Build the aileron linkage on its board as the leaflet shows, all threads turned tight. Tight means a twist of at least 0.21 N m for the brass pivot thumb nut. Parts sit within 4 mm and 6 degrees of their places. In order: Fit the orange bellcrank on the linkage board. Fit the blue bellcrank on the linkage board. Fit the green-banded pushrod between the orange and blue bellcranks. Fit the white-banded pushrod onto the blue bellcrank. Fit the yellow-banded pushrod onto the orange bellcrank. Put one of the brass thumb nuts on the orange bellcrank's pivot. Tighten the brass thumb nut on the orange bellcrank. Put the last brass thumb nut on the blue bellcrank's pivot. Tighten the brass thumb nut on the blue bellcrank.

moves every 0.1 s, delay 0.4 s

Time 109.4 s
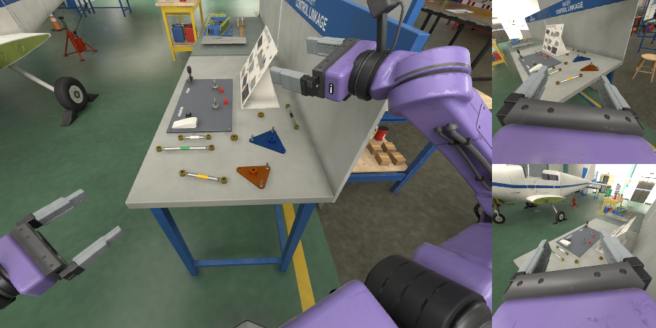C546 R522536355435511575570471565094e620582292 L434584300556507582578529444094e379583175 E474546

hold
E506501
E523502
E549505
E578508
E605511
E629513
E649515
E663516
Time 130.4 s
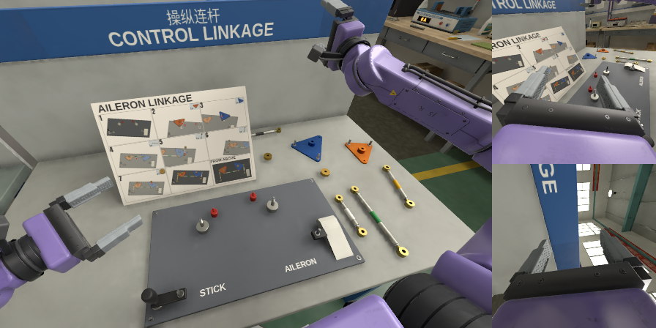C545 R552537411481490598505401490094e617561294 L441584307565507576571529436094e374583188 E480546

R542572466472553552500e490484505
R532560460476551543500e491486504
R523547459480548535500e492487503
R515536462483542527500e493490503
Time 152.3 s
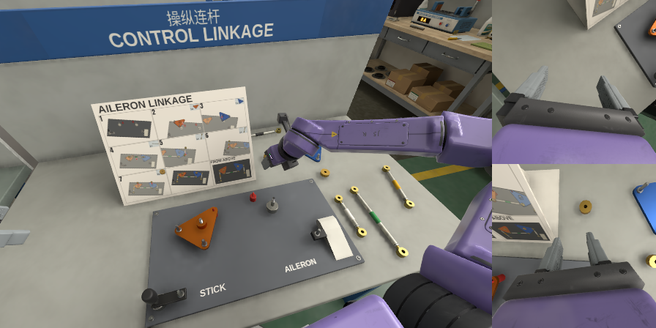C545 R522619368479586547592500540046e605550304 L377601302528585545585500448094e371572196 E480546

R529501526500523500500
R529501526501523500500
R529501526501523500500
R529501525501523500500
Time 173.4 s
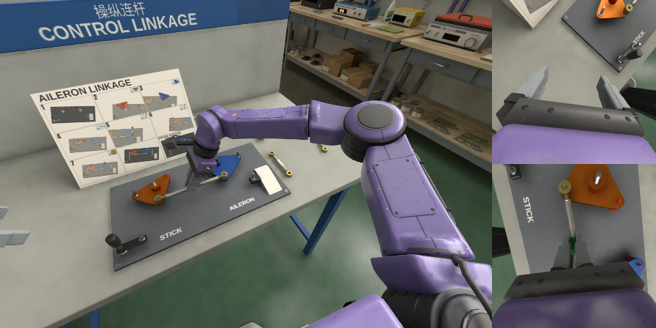C545 R458624344459589479455500589011e558558326 L377601302528585545585500448094e371572196 E480546

hold
hold
hold
R501493500
R502480500500501500500
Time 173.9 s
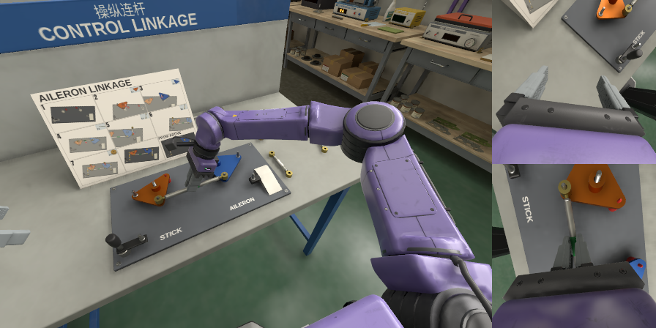C545 R458624345459589480455500589020e557558327 L377601302528585545585500448094e371572196 E480546

R508471503500505500504e510483495
R518471508500512500500e521480493
R529478513500518500500
R535484516500521500500
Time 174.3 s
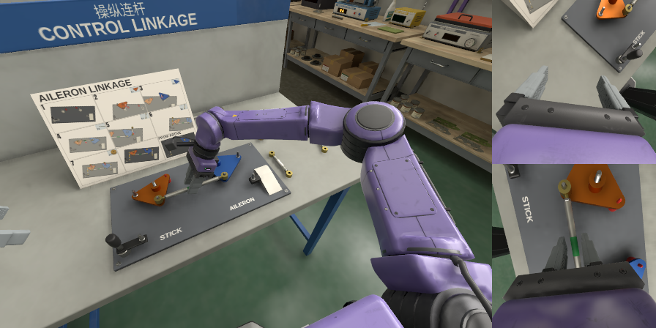C545 R458624344459589480455500589029e558558327 L377601302528585545585500448094e371572196 E480546

R537489516500522500500
R537492517500522500500
R537495516500522499500
R538497517500523499500
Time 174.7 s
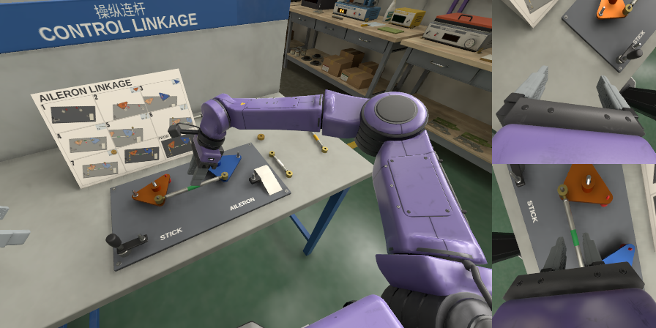C545 R463615347457589485465500594033e564552325 L377601302528585545585500448094e371572196 E480546

R539499517500523500500
R539500517500522500500
R539500517500522500500
R539499517500522499500
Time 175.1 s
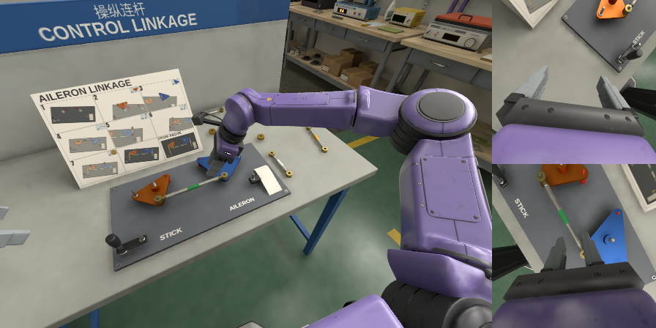C545 R476612353454589497491499600033e577550321 L377601302528585545585500448094e371572196 E480546

R539500517500522499500
R540500517500522500500
R540500517500523500500
R540500517500523500500
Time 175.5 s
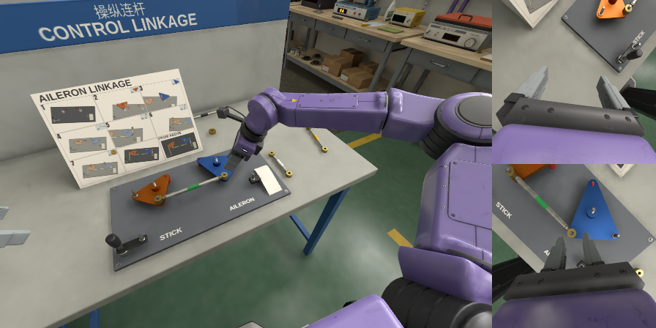C545 R489611359455589509519500598033e588549316 L377601302528585545585500448094e371572196 E480546

R539502517500522499500
R538505516500522499500
R537509515500522500500
R536513515500523500500
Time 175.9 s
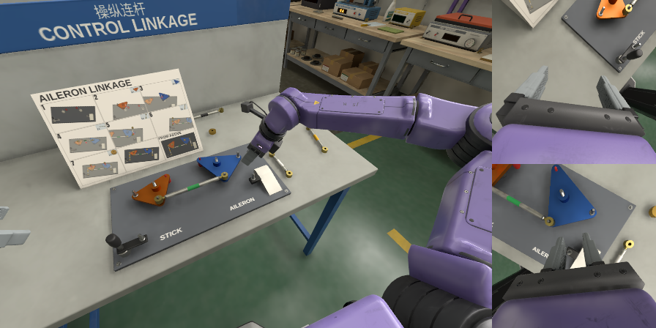C545 R503611365459589521544500590033e597550311 L377601302528585545585500448094e371572196 E480546

R535518515500523500500
R534521514500522499500
R530521512500520499500
R525518509500517500500
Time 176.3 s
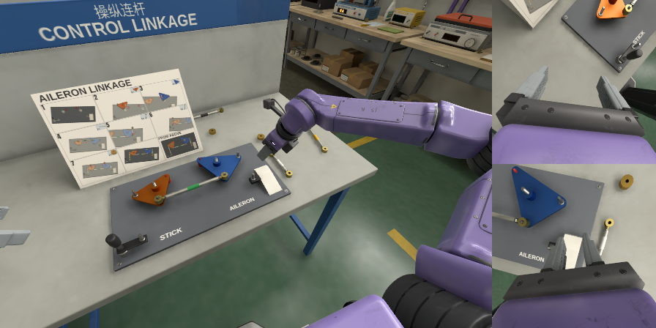C545 R517613371466589531567500575033e604552306 L377601302528585545585500448094e371572196 E480546

R517513506500512500500
R509507503
hold
hold
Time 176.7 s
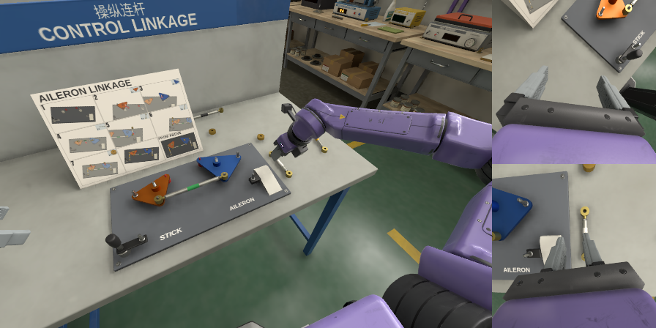C545 R528619376476589538584500554033e607555304 L377601302528585545585500448094e371572196 E480546

hold
hold
R499506503
R497514507
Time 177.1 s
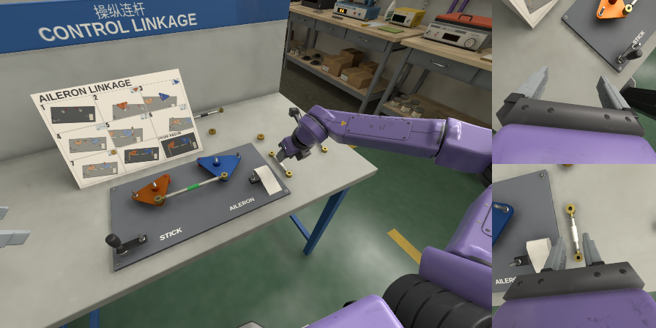C545 R533623377480589541589500545033e608556304 L377601302528585545585500448094e371572196 E480546

R495521510
R494524512
R494523511
R496519509
R497512505
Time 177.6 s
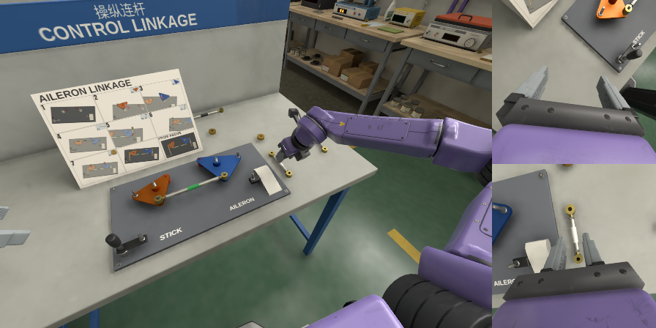C545 R532624378480589541589500545033e607556305 L377601302528585545585500448094e371572196 E480546

hold
hold
R500499500500500501466
hold
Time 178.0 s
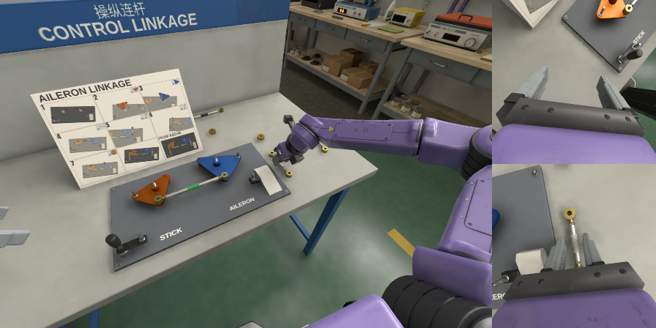C545 R530632382480589540589500545033e603557309 L377601302528585545585500448094e371572196 E480546

hold
hold
hold
hold
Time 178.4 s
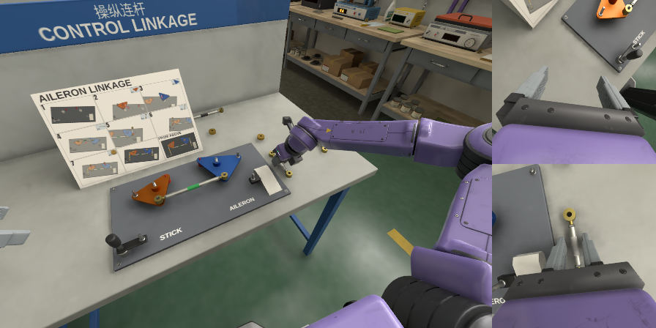C545 R530634383480589541589500545016e602557310 L377601302528585545585500448094e371572196 E480546

R500486500
R498472499
R484462494
R468462488
R453469482
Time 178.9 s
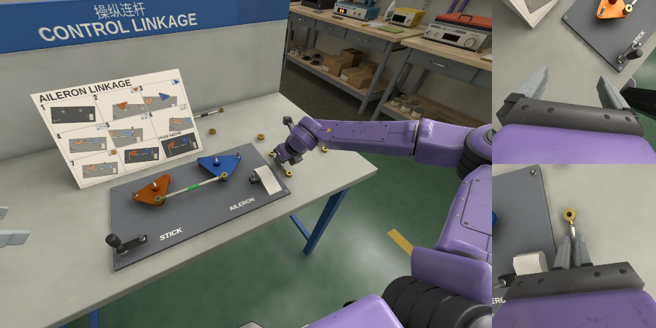C545 R530634383479589540589500545011e603557310 L377601302528585545585500448094e371572196 E480546

R444475480
R440480478
R442484479
R455495483
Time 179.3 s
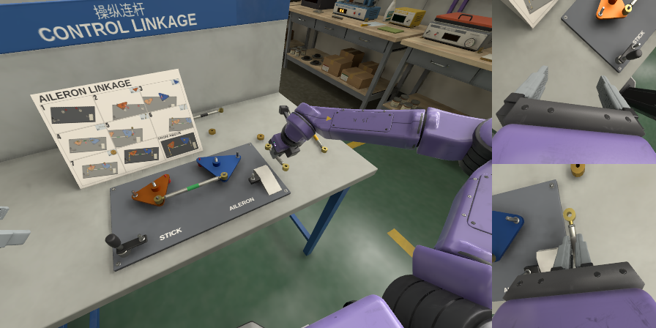C545 R523621380479589541589501545011e601553309 L377601302527585545585500448094e371572196 E480546

R470507489
R486510494
R495507498
hold
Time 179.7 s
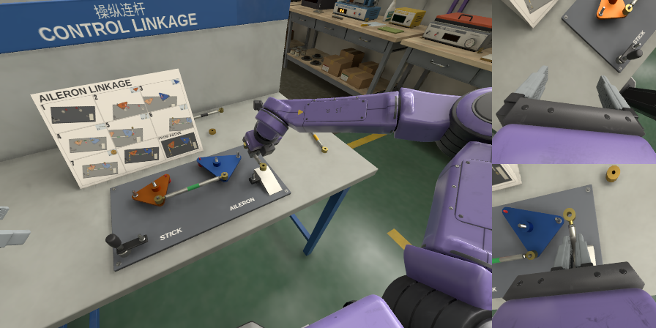C545 R504615373480589541589500545011e589545314 L377601302528585545585500448094e371572196 E480546

hold
hold
hold
R501502501
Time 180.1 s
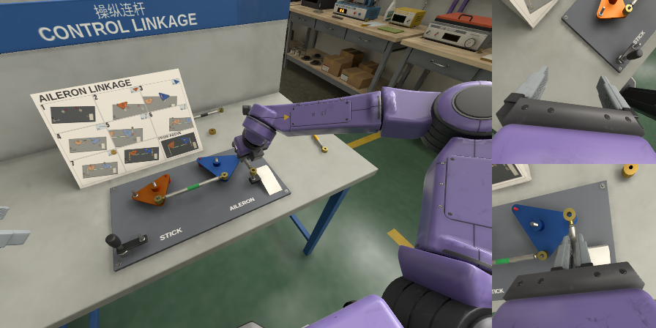C545 R498617371479589540589501545011e584545316 L377601302528585545585500448094e371572196 E480546

R501504501500500499500
R501506500
R500506500
R500506500
R500506500
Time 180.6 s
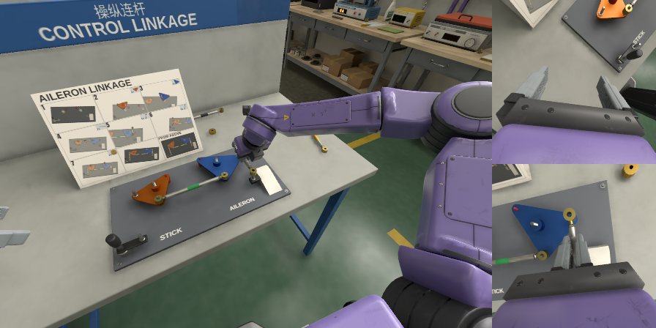C545 R498617371479589540589500545011e584545316 L377601302528585545585500448094e371572196 E480546

R500506500
R500506500
R500506500
R500506500
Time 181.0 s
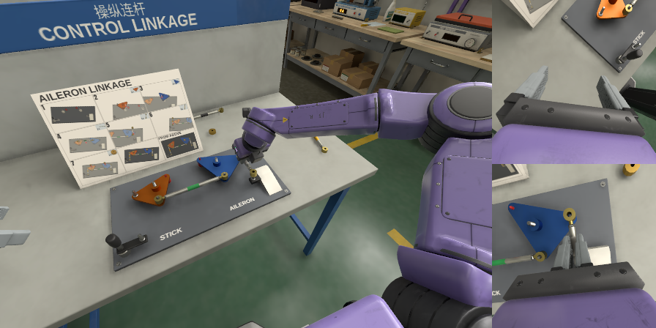C545 R498620371480589540589500545011e583545317 L377601302528585545585500448094e371572196 E480546

R500506500
R500506500
hold
R500502500
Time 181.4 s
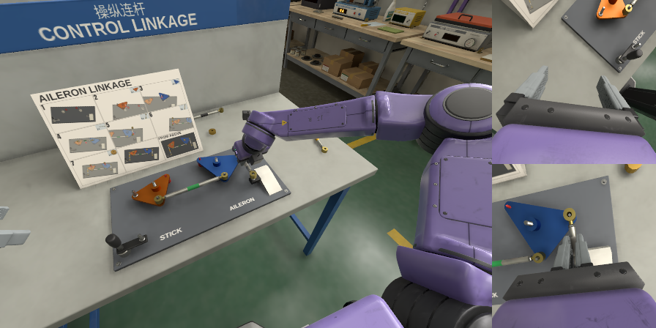C545 R498622371480589540589500545011e583546317 L377601302528585545585500448094e371572196 E480546

hold
hold
R500501500500500500519
hold
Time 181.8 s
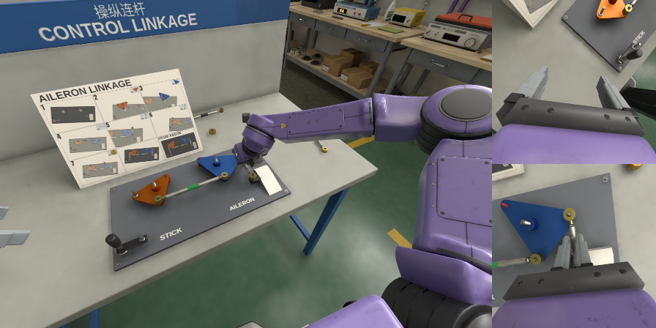C545 R498624371480589540589500545011e582547318 L377601302528585545585500448094e371572196 E480546

hold
hold
R501493500
R501480501
R504474513500501501504
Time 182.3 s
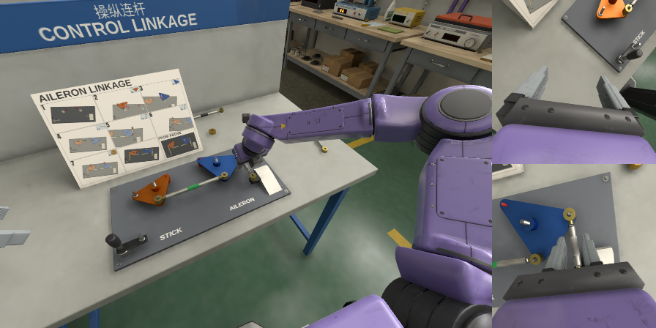C545 R498624371480589540589500545030e582547318 L377601302528585545585500448094e371572196 E480546

R510477532501502501500
R517486548501504501500
R524494556501505500500
R532498554501505500500
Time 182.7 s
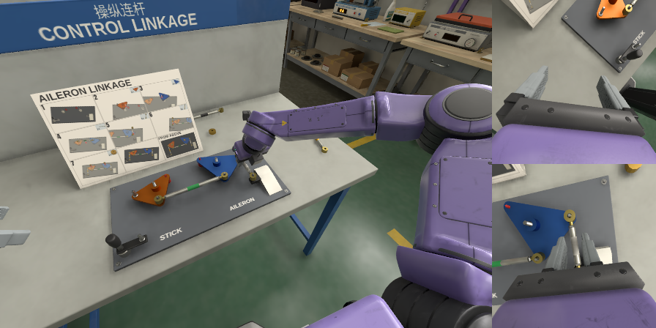C545 R498620371480589540589500545030e583546317 L377601302528585545585500448094e371572196 E480546

R542500546502506501500
R551500536502506501500
R558501527502506501500
R559503525502504500500
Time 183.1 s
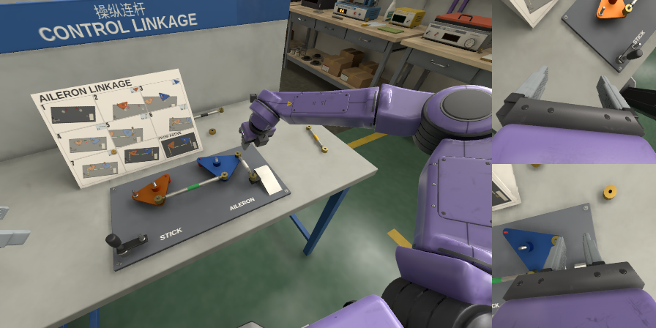C545 R504616387481589542591500541034e582547318 L377601302528585545585500448094e371572196 E480546

R556508529
R553512532
R553513531500502500500
R556512523501503500500
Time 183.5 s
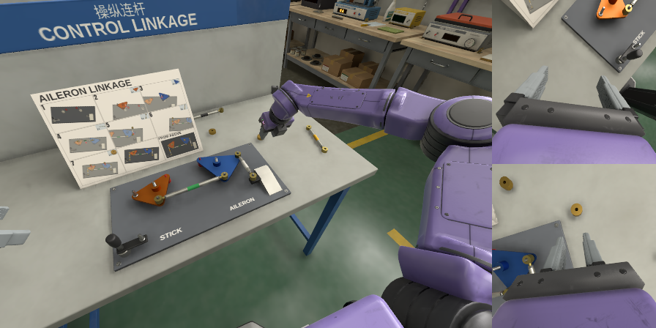C545 R522616400483588545594501535034e587551317 L377601302528585545585500448094e371572196 E480546

R561509513502505500500
R563507506502507500500
R564506503502508501500
R558506503502507501500
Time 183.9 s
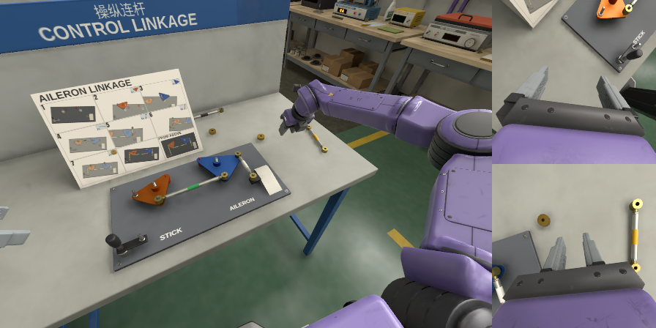C545 R541620411484588546594500533034e593555316 L377601302528585545585500448094e371572196 E480546

R549505502502506500500
R533503502501504500500
R518501501
hold
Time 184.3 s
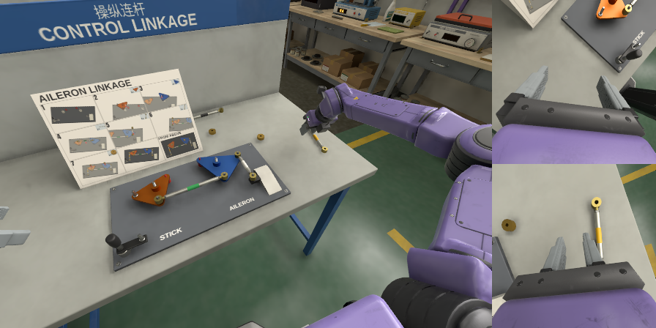C545 R562622413487586549597500526034e601560312 L377601302528585545585500448094e371572196 E480546

hold
hold
hold
hold
